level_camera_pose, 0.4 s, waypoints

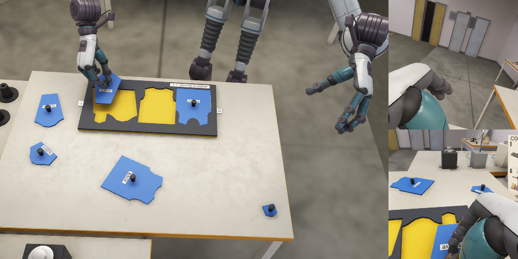R -246 1024 928, 43 88 -19, -41 1 -91, 3, tips 21 41 153, 24 74 155, 9 55 79. L 416 774 646, -67 67 -33, -37 9 93, 119, tips 21 13 152, 30 -130 154, 6 -130 154. Camera 1089, 6 81 58, 100 -7 0
R439756482543588481459501409003t500500500i500500500m500500500 L604694412433567467463509593119t500500500i500500500m500500500

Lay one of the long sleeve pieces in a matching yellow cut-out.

R438757482543588481459500409000t502508498i501492498 L604693412433566467463510593119
